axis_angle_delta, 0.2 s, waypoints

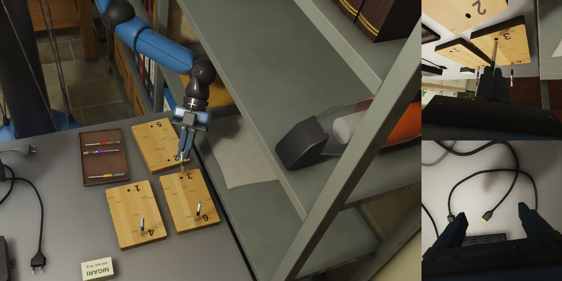R 558 -162 99, 0 0 -100, 0 100 0, 94. L 653 337 108, 57 -43 -70, 64 76 6, 7. Camera 1306 -16 1035, -55 36 -76, 42 90 12

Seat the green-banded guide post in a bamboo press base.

right position: 0.0 0.0 0.0
left position: 0.4 0.3 -0.3; rotation: -0.88 -0.19 0.44 4.6; gripper: 0.0
